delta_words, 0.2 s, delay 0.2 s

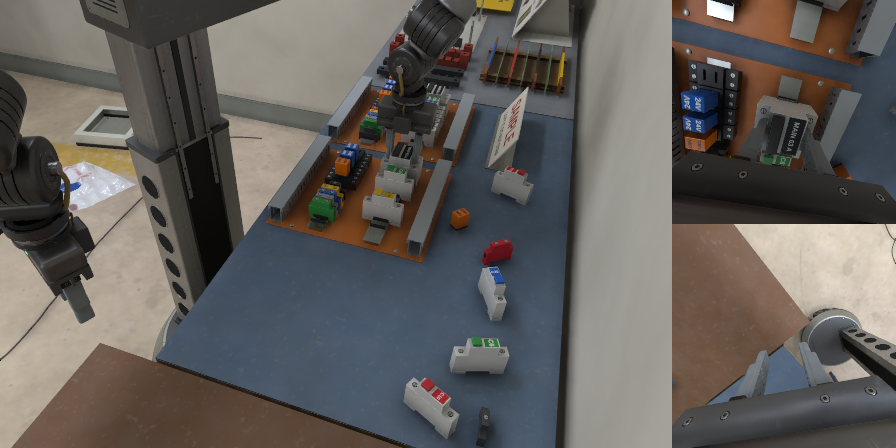R -338 539 458, 0 100 0, -68 0 73, 42. L 145 634 946, 0 100 0, 94 0 -35, 44. Base. Camera 712, 0 66 75, 100 -1 0

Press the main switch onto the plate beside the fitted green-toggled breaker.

R right 0 L down 16 close 13 B500500500
